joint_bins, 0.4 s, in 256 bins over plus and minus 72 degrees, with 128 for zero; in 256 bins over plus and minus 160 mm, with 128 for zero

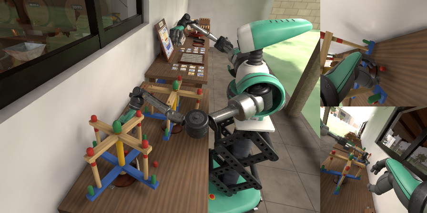R joints 105 71 -69 83 145 -82 -45, 473 -271 433, 3 48 -88, 31 83 46, 38, tips 15 20 124, 24 74 125, 6 73 125, -10 40 66, -22 39 60. L joints 76 35 -67 72 33 -98 64, 618 302 113, -24 19 -95, -75 -66 5, 38, tips 15 -20 124, 23 -74 125, 6 -74 126, -10 -40 66, -21 -39 60. Torso joints 252. Base. Camera 317 978 774, 17 -81 -56, -98 -22 2

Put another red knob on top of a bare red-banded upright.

128 128 128 128 128 128 128 101 128 128 128 128 128 128 128 128 128 128 128 128 128 128 128 128 116 124 99 121 133 135 102 128 128 128 128 128 128 128 128 128 128 128 128 128 128 128 128 128 128 128
